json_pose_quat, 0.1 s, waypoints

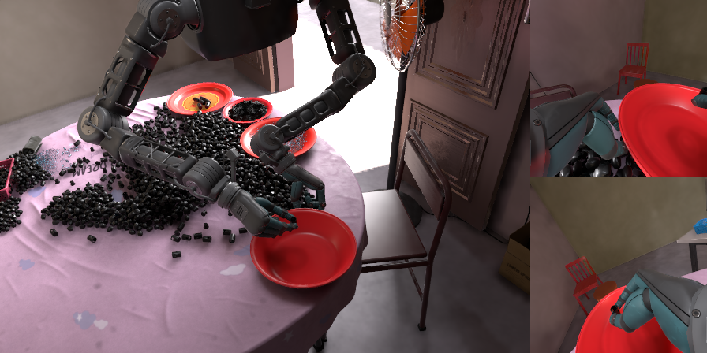R 550 -218 113, 28 80 -53, 94 -34 0, 3, tips 16 34 124, 16 60 125, 7 45 65, -10 42 58. L 485 -122 25, 42 -30 -86, -59 -81 0, 12, tips 15 -28 124, 15 -65 125, 6 -43 74, -10 -40 66. Base. Camera 1154 -585 807, -70 36 -62, 52 85 -9
{"right": {"position": [0.550, -0.218, 0.113], "rotation": [0.279, -0.717, -0.503, -0.394], "gripper": 0.003, "thumb": [0.016, 0.034, 0.124], "index": [0.016, 0.060, 0.125], "middle": [0.007, 0.045, 0.065], "ring": [-0.010, 0.042, 0.058]}, "left": {"position": [0.485, -0.122, 0.025], "rotation": [0.081, 0.917, -0.297, 0.253], "gripper": 0.012, "thumb": [0.015, -0.028, 0.124], "index": [0.015, -0.065, 0.125], "middle": [0.006, -0.043, 0.074], "ring": [-0.010, -0.040, 0.066]}, "base": [0.000, 0.000, 0.000]}

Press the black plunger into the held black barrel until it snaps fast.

{"right": {"rotation": [0.281, -0.714, -0.506, -0.393], "gripper": 0.000, "thumb": [0.016, 0.040, 0.123], "index": [0.016, 0.055, 0.123], "ring": [-0.010, 0.043, 0.057]}, "left": {"position": [0.488, -0.124, 0.017], "thumb": [0.015, -0.028, 0.125], "index": [0.015, -0.066, 0.125], "ring": [-0.010, -0.040, 0.067]}}
